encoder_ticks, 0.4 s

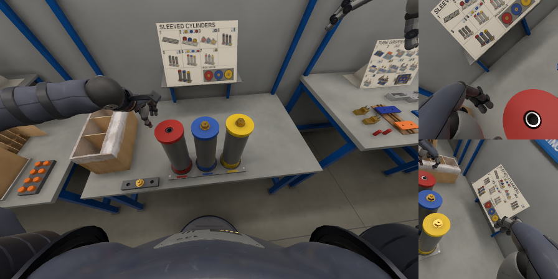R joints 129 66 -95 84 -62 88 160, 501 -360 1368, -1 0 -100, 71 70 0, 96, tips 15 -32 111, 21 124 112, 4 125 112, -12 126 109, -30 121 88. L joints 101 62 -103 126 57 -70 72, 500 223 1102, 0 0 -100, -100 -1 0, 46, tips 15 -16 124, 23 -77 125, 6 -77 125, -10 -40 66, -21 -39 59. Torso joints 799. Base. Head 0 55. Camera 122 0 1500, 57 0 -82, 0 -100 0
3518,2800,966,3001,1341,3048,3869,96,15,-32,111,21,124,112,4,125,112,-12,126,109,-30,121,88,3198,2750,873,3485,2697,1254,2873,46,15,-16,124,23,-77,125,6,-77,125,-10,-40,66,-21,-39,59,799,0,0,2048,2047,2674

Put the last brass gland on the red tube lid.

3515,2803,965,3006,1339,3044,3869,96,15,-32,111,21,125,112,4,125,112,-12,126,109,-29,122,88,3114,2896,824,3500,2571,1324,2884,46,15,-16,124,23,-77,125,6,-78,125,-10,-40,66,-21,-39,59,803,0,0,2048,2048,2674
